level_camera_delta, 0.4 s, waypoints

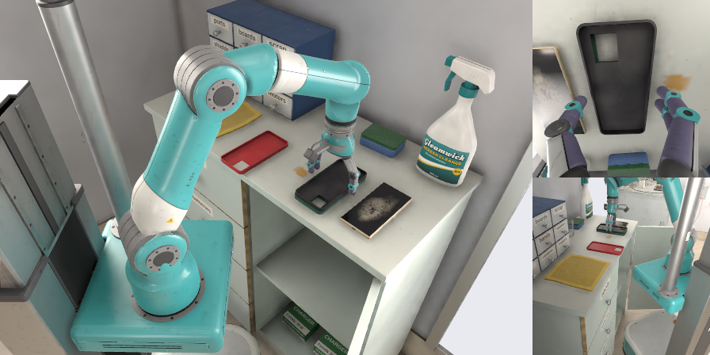R 140 588 660, 0 100 0, -70 0 72, 90, tips 0 -53 123, 10 51 124, -10 51 124. Camera 1478, 0 66 75, 100 1 0

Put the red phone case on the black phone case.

R462481529500500500501t500500500i500499500m500499500
